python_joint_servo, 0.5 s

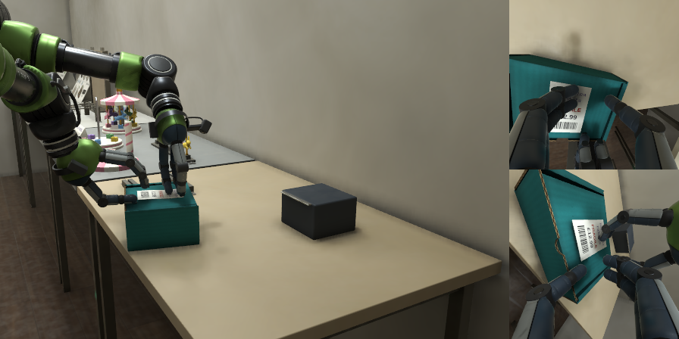R joints -64 -11 85 -16 -65 85, 352 16 107, 82 -15 -56, 52 -22 82, 23, tips 0 -19 145, 12 21 147, -12 21 146. L joints -17 2 75 53 -73 85, 434 2 104, 1 -19 -98, -11 -98 19, 38, tips 0 24 145, 12 -30 148, -12 -32 147. Torso joints 815. Base. Camera 100 -868 382, 49 83 -25, 86 -50 0
right.servo_j([-1.112, -0.192, 1.478, -0.278, -1.140, 1.475])
right.gripper.move(0.023)
right.move_thumb(0.000, -0.019, 0.145)
right.move_index(0.012, 0.021, 0.147)
right.move_middle(-0.012, 0.021, 0.146)
left.servo_j([-0.289, 0.032, 1.311, 0.921, -1.271, 1.479])
left.gripper.move(0.038)
left.move_thumb(0.000, 0.024, 0.145)
left.move_index(0.012, -0.030, 0.148)
left.move_middle(-0.012, -0.032, 0.147)
torso.move(0.815)
base.move(0.000, 0.000, 0.000)

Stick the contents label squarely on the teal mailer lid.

right.servo_j([-1.110, -0.189, 1.469, -0.282, -1.136, 1.477])
right.gripper.move(0.033)
right.move_thumb(0.000, -0.029, 0.147)
left.servo_j([-0.232, -0.070, 1.390, 0.941, -1.305, 1.431])
left.gripper.move(0.032)
left.move_index(0.012, -0.022, 0.147)
left.move_middle(-0.012, -0.026, 0.149)
